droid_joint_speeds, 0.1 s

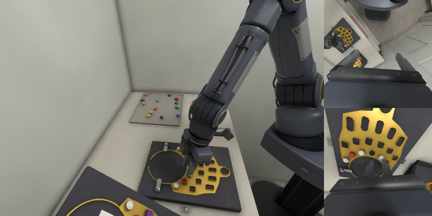R joints -2 29 -19 108 -26 30 32, 466 -325 57, 17 -9 -98, 45 89 0, 25. L joints -42 24 5 55 -17 115 42, 376 32 467, 0 0 -100, 0 100 0, 110. Torso joints 505. Base. Camera 722 -117 518, -50 -65 -57, -77 64 -5

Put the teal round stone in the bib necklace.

[0.46, -0.29, -0.04, 0.06, 0.11, 0.02, -0.41, 0.78, 0.00, 0.00, 0.00, 0.00, 0.00, 0.00, 0.00, 0.00, 0.000, 0.000, 0.000, 0.00]
